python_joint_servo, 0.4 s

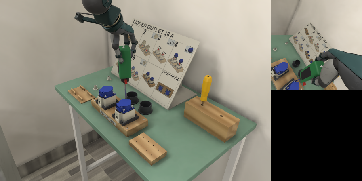R joints 63 35 120 -13 -2, 312 -468 271, -1 -3 -100, 47 -88 3, 38, tips 5 21 123, 26 72 125, 7 76 125. Torso joints 838. Base. Camera -371 -174 608, 75 -38 -54, -44 -90 1
arm.servo_j([1.103, 0.605, 2.086, -0.222, -0.032])
arm.gripper.move(0.038)
arm.move_thumb(0.005, 0.021, 0.123)
arm.move_index(0.026, 0.072, 0.125)
arm.move_middle(0.007, 0.076, 0.125)
torso.move(0.838)
base.move(0.000, 0.000, 0.000)

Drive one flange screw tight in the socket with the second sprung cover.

arm.servo_j([1.102, 0.593, 2.086, -0.209, -0.038])
arm.gripper.move(0.022)
arm.move_thumb(0.017, 0.060, 0.109)
arm.move_index(0.021, 0.049, 0.118)
arm.move_middle(0.006, 0.058, 0.119)
